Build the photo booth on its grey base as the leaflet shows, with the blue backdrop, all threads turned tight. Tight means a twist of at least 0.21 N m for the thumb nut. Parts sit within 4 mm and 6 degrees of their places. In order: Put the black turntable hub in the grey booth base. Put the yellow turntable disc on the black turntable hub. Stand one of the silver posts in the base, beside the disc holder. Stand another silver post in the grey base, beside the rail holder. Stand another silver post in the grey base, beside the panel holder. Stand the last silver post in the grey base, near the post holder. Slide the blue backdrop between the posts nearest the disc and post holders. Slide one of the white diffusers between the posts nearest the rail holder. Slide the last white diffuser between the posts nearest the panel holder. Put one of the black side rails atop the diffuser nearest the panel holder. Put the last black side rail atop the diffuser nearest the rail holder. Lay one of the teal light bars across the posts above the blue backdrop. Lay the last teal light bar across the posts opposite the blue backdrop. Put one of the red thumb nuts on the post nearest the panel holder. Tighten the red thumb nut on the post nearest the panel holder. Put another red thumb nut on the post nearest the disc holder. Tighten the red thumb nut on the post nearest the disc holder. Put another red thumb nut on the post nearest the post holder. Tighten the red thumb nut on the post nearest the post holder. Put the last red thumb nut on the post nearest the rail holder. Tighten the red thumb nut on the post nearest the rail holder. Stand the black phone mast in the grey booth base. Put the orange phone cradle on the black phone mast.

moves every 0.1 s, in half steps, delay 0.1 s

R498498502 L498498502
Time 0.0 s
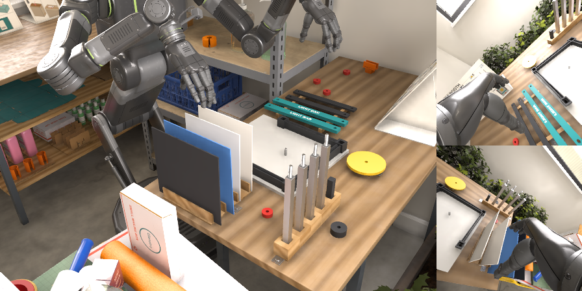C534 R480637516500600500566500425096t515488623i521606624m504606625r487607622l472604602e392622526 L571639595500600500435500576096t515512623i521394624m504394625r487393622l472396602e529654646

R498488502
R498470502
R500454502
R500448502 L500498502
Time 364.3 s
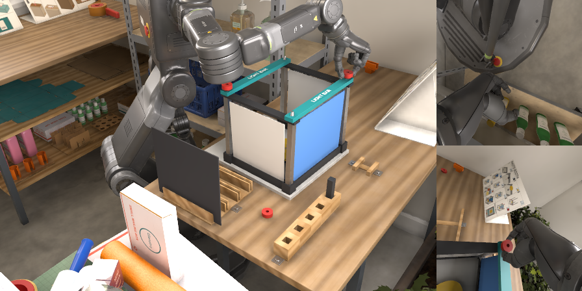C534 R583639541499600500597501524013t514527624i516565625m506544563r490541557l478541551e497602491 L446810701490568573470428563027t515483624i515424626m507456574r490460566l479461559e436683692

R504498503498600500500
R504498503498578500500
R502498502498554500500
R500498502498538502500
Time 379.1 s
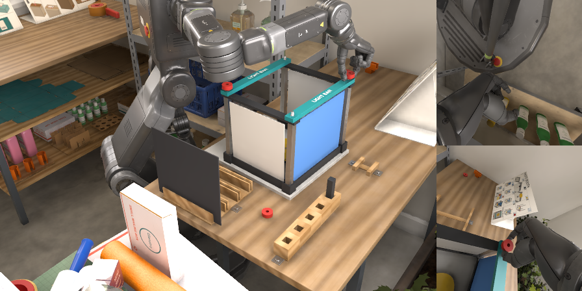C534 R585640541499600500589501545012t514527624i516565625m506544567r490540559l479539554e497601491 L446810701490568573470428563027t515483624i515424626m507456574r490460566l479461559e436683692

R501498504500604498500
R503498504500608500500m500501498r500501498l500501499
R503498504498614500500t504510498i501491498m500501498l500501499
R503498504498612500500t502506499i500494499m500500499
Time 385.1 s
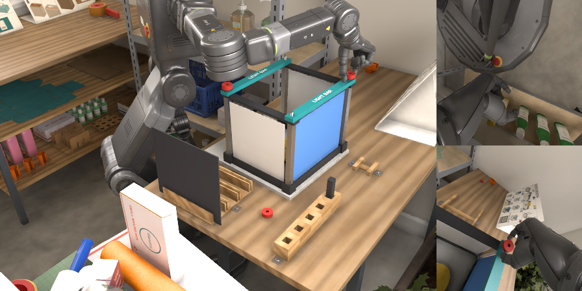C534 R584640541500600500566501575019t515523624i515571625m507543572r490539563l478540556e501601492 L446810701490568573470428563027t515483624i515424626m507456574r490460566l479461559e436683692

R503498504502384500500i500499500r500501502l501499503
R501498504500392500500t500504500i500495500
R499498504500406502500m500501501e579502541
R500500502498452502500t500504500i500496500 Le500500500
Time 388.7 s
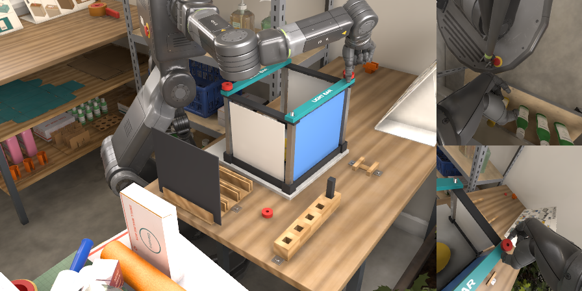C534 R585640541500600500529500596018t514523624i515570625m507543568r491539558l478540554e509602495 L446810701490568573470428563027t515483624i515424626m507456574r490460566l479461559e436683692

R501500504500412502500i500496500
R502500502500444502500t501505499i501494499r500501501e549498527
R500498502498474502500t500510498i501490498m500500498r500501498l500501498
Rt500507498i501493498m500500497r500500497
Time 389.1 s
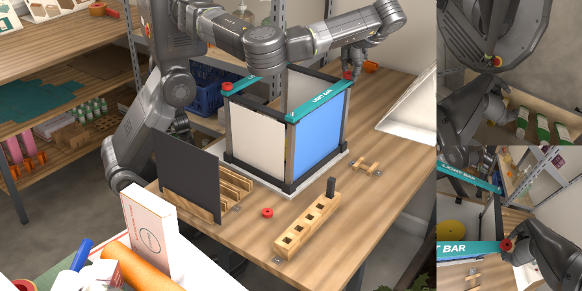C534 R585640541500600501470499595013t515527625i515567626m506543574r490540566l479539559e523603502 L446810701490568573471428563027t515483624i515424626m507456574r490460566l479461559e436683692

Rt500504499i500495499m500500497r500500497l500500497
Ri500496499m500500497r500500497l500500498
Rm500500497l500500498
R502498502500506500500i501496499r500501498
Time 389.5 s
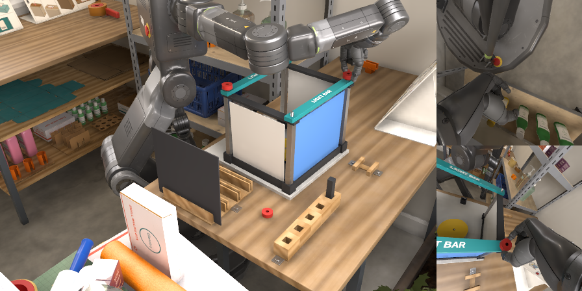C534 R585640541499600500467500595012t515527624i515566625m506544570r490540562l479540556e524603503 L446810701490568573471428563027t515483624i515424626m507456574r490460566l479461559e436683692

R502498502500518500500
R502498500500538498500
R500498500498568500500
R500498500500582500500
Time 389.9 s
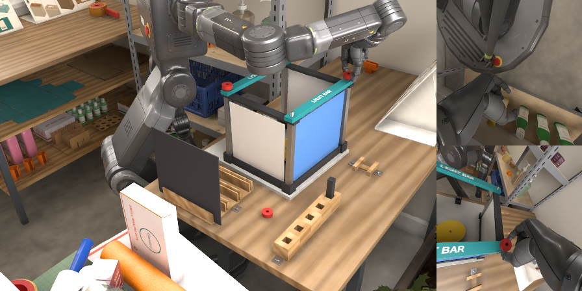C534 R585640541499600500479500598012t515527624i515566625m506543568r490541560l479540555e521603501 L446810701490568573471428563027t515483624i515424626m507456574r490460566l479461559e436683692

R498498500500570500500t501505499i500495499
R500498500500548498500t502506499m500501499r499501499l500501499
R502498502500538498500t503506499i501494499m500501498r499501498
R502498502500536498500i501495499l500501498
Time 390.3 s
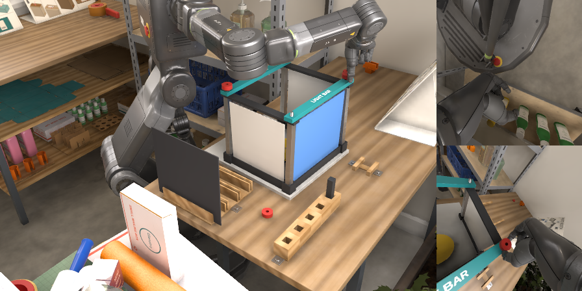C534 R585640540499600500524501597011t514528624i515565625m506544568r490541560l478540555e510602495 L446810701490568573470428563027t515483624i515424626m507456574r490460566l479461559e436683692

R500498502500536500500t502504499i500496499r500500499l501500499
R500498502500546500500t502503499i500498499m500500501r500500501l501500500
R500498502500570500500t503502500m500499502l501499502
R498498500500582500500i500499500m500499503r500499502
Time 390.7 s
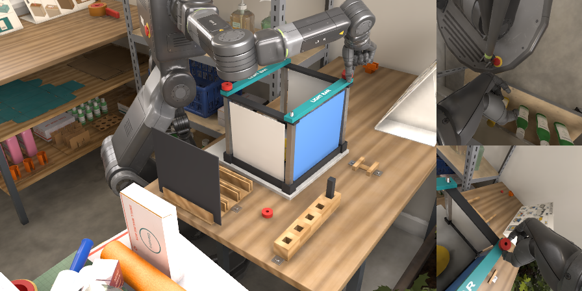C534 R585640540500600500549500587011t513528624i515565625m506544566r490542559l479541553e504602493 L446810701490568573471428563027t515483624i515424626m507456574r490460566l479461559e436683692

R496496501500566498500t502503500i500496500e463500489
R497498506500546500500t503496501i499502501m500500503r500499503l500499502
R499498508500536500500t505494501
R499500506500524500500t506494501m500500502l500500502
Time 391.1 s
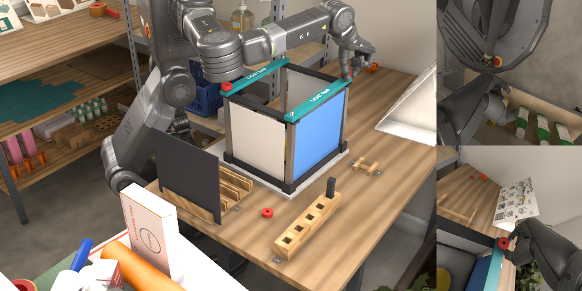C534 R585640539500600500582500557007t511532623i515563625m506543569r490541561l479540556e497601491 L446810701490568573471428563027t515483624i515424626m507456574r490460566l479461559e436683692

Rt502498501m500500502r500500502l500500502
Rt500501500m500500502r500500502
Rm500500502r500500502l500500502
Rt498496500i500505500m500500502r500500502l501500501
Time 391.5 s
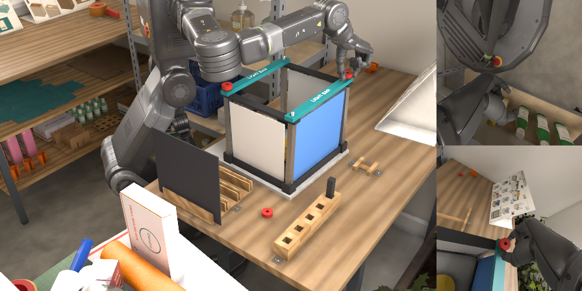C534 R584640540500600500588500548013t516526625i515566626m506543572r490540564l478539558e496601491 L446810701490568573470428563027t515483624i515424626m507456574r490460566l479461559e436683692

Rt498489500i500511500l501500501
Rt499487500
Rt500489499i500505499
Rt500493499i500501500
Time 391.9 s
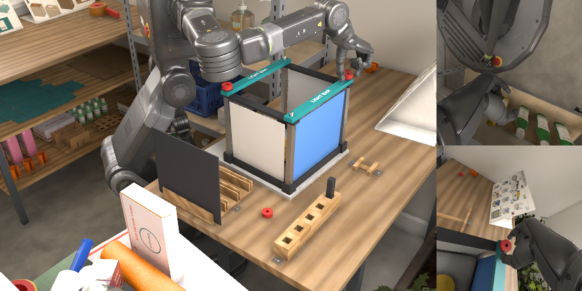C534 R584640540500600500588500548026t514519625i515575626m507543574r490540566l479539560e496601491 L446810701490568573470428563027t515483624i515424626m507456574r490460566l479461559e436683692

Rt500498500
Rt500503500
hold
Rt501504501
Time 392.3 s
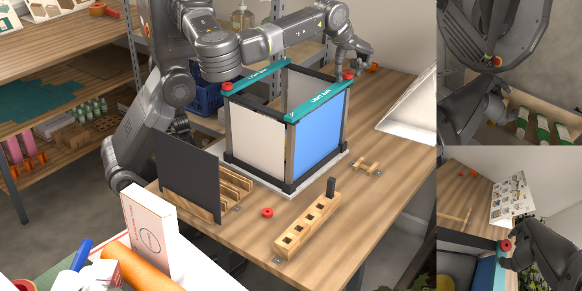C534 R584640540500600500588500548031t514513624i515577626m507543574r490540566l479539560e496601491 L446810701490568573470428563027t515483624i515424626m507456574r490460566l479461559e436683692

hold
hold
Rt500501500
hold
R499500506t500501499
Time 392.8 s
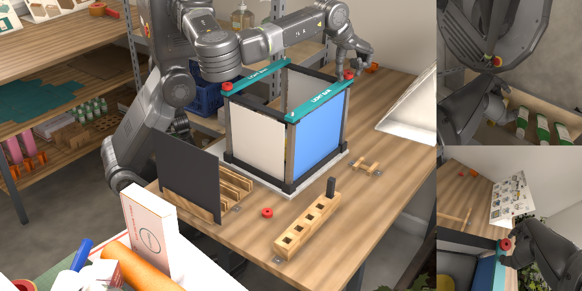C534 R584640540500600500588500548028t515517625i515577626m507543574r490540566l479539560e496601491 L446810701490568573470428563027t515483624i515424626m507456574r490460566l479461559e436683692

R497500510t500504500i500496500
Rt500505500i500494500
hold
Rt501505499i501494499
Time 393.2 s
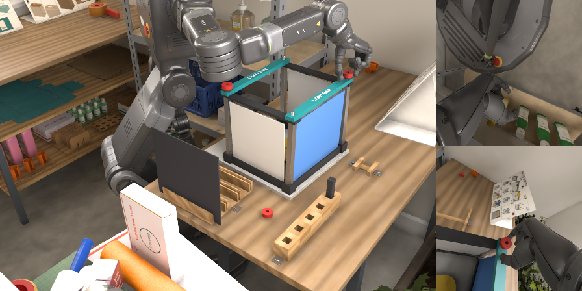C534 R584640541500600500588500548022t515521625i515572626m507543574r490540566l479539560e496601491 L446810701490568573470428563027t515483624i515424626m507456574r490460566l479461559e436683692

Rt501511498i501488498m500500498r500500497l500500498
Rt500502500i500499500m500501500r500499500l500499500
Ri500503501r500500501l500500501
Rt500496501i500505500l500500501
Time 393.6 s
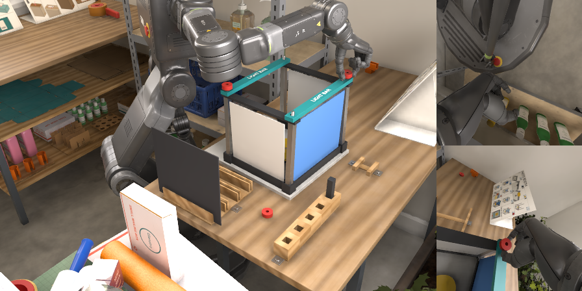C534 R584640541500600500588500548014t515526624i515567625m507543573r490540565l479539559e496601491 L446810701490568573471428563027t515483624i515424626m507456574r490460566l479461559e436683692

hold
Rt500497501i499501500
Rt500497500
Rt500505500i500496500
Ri500494500
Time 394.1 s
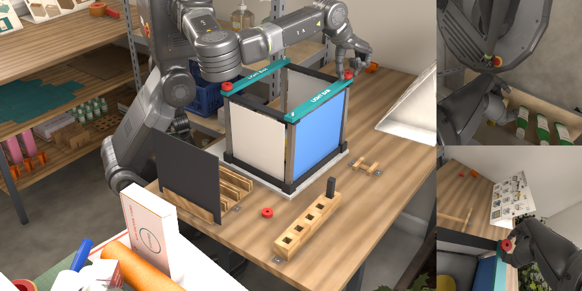C534 R584640541500600500588500548019t515523624i515571626m507544574r490540566l478539560e496601491 L446810701490568573470428563027t515483624i515424626m507456574r490460566l479461559e436683692

Ri500494500
Rt500505500i500500499
Rt501507498i501492498r500500499
Rt502520493i503479493m500499498r500500497l501501498
Rt504531487i506467487m500500497
